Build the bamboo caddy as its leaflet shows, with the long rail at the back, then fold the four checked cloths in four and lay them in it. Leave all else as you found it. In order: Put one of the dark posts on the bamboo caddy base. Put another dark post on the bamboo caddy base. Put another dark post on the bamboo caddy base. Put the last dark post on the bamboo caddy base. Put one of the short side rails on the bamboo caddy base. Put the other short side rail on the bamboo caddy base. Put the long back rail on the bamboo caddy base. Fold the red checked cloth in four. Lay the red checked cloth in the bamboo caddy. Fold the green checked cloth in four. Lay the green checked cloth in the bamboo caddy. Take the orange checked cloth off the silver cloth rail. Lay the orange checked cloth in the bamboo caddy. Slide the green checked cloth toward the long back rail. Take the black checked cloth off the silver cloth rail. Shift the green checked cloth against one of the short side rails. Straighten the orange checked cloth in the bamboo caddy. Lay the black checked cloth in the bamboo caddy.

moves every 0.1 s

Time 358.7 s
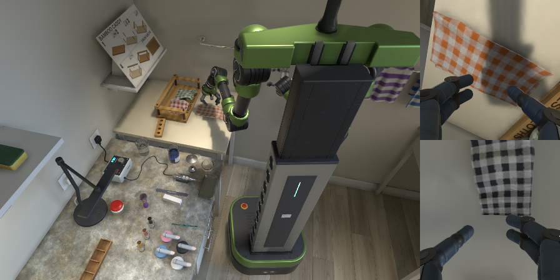C547 R610733590525511596502401510046t500468645i512531647m488530647e654745484 L507785596513599512401514491047t500533646i512468647m488468647e537742508

L513501505495519506500
L513501504495519506500
L513501505495518507500t500501500i500499500m500499500
L512501504496517506500
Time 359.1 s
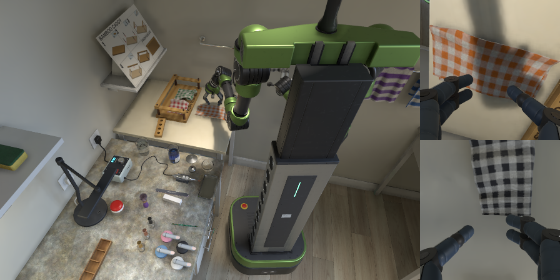C547 R610733590525511596502401511046t500468645i512531647m488530647e654745484 L511785597508600504401507510049t500533646i512468647m488468647e539742509

L511500504496515506500
L509500503497513504500
L508500502498510503500
L505500501499506502500
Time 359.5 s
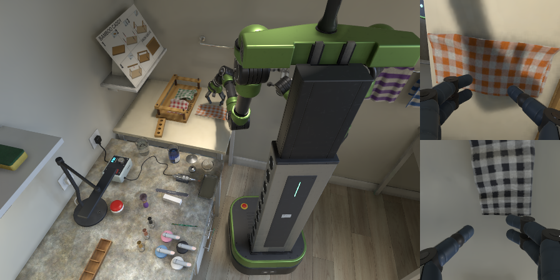C547 R610733590525511596502401511046t500468645i512531647m488530647e654745484 L513786598503600500403503524049t500534646i512467647m488467647e540742509

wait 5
R500500499
hold
hold
L499505499
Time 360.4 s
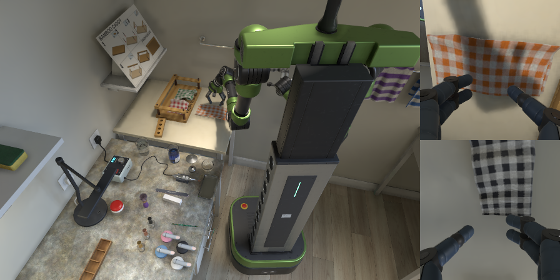C547 R610733590525511596502401511046t500468645i512531647m488530647e654745484 L514786598503600500403503525049t500534646i512467647m488467647e540742509

L499511498
L499519497
L499524497
L499528496
